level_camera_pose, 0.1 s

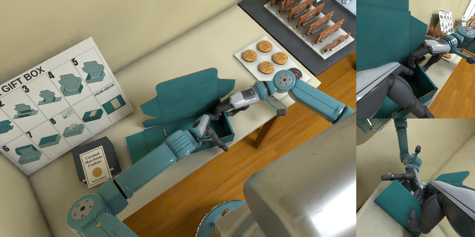R 92 855 393, -60 78 -17, -74 -63 -23, 12, tips 18 28 107, 17 67 108, 6 44 72. L 89 866 333, 69 72 -6, 12 -20 -97, 96, tips 15 12 123, 22 -108 123, 5 -107 124. Base. Camera 900, -6 91 41, 100 6 0
R523714348440578483426437477012t500500500i500500500m500500500 L522716333569572494512480403096t500500500i500500500m500500500 B500500500

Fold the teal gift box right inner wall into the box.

R523718348442580483424439477011t500500501m500499506 L523717332570571489508477403096t500500501i504503500m498500500
